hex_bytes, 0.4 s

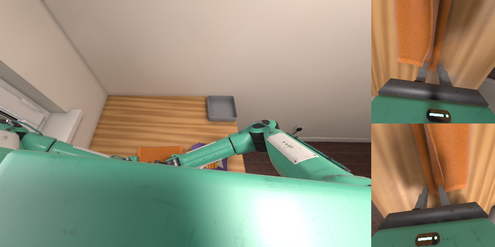R -43 823 205, 1 96 28, -4 -28 96, 28. L -261 824 194, 0 96 28, 2 28 -96, 29. Base. Head 6 60. Camera 856, 0 87 50, 100 0 0

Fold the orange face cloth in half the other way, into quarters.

8007007AB91881B805BE28058FB7AC6EA8027FCBDA800800800800800
